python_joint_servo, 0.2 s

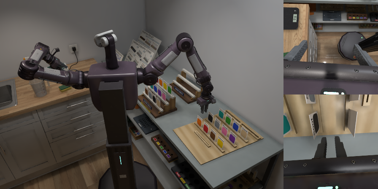R joints 2 140 -91 115 -1 25 66, 67 -604 108, 0 0 -100, -40 92 0, 19. L joints 42 131 -35 117 -54 65 50, 333 379 360, 22 -60 -77, -94 -35 0, 110. Torso joints 779. Base. Camera -1214 -172 1162, 82 0 -57, -3 -100 -5
right.servo_j([0.027, 2.437, -1.590, 2.004, -0.009, 0.432, 1.146])
right.gripper.move(0.019)
left.servo_j([0.741, 2.279, -0.617, 2.050, -0.937, 1.143, 0.866])
left.gripper.move(0.110)
torso.move(0.779)
base.move(0.000, 0.000, 0.000)

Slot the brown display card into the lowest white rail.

right.servo_j([0.045, 2.460, -1.756, 1.988, 0.086, 0.473, 1.067])
left.servo_j([0.739, 2.280, -0.613, 2.048, -0.938, 1.145, 0.867])
torso.move(0.778)
